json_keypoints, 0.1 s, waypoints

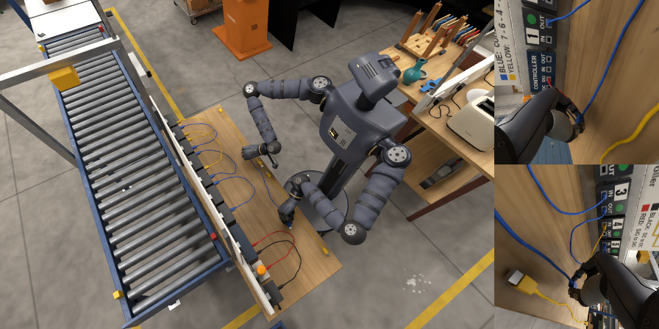R 443 -299 37, -6 -67 -74, 100 -10 0, 3, tips 14 33 125, 18 59 126, 7 44 66, -10 41 58, -21 40 53. L 475 151 37, 13 65 -75, -98 20 0, 3, tips 15 -34 124, 16 -60 126, 7 -44 67, -10 -40 59, -21 -40 54. Base. Camera 807 352 1227, -24 -43 -87, -85 52 -2
{"right": {"points": [451.0, -218.8, 126.6, 432.1, -297.7, 37.4, 454.9, -299.9, 37.5], "thumb": [14.3, 33.1, 124.6], "index": [17.9, 58.5, 126.3], "middle": [6.5, 43.5, 65.5], "ring": [-9.5, 40.9, 58.1], "little": [-21.2, 40.0, 52.7]}, "left": {"points": [458.8, 73.4, 126.5, 463.5, 153.5, 36.6, 485.6, 149.1, 36.7], "thumb": [14.7, -34.2, 123.9], "index": [15.9, -59.9, 126.0], "middle": [6.9, -43.8, 66.9], "ring": [-9.5, -40.3, 59.2], "little": [-21.1, -39.7, 53.7]}, "base": [0.0, 0.0, 0.000]}

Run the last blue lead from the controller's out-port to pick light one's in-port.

{"right": {"points": [446.7, -211.0, 194.4, 429.5, -290.1, 105.2, 449.4, -292.0, 105.3], "thumb": [16.6, 42.1, 121.9], "index": [17.3, 50.1, 123.3], "middle": [6.5, 44.5, 64.0], "ring": [-9.6, 40.9, 58.0], "little": [-21.0, 40.4, 52.1]}, "left": {"points": [427.1, 64.5, 193.6, 433.7, 144.8, 104.1, 453.3, 140.9, 104.3], "thumb": [16.1, -44.4, 120.6], "index": [17.7, -48.2, 121.9], "middle": [6.9, -44.8, 63.5], "ring": [-10.5, -41.5, 56.4], "little": [-21.1, -40.7, 52.3]}, "base": [-0.2, 0.0, 0.000]}
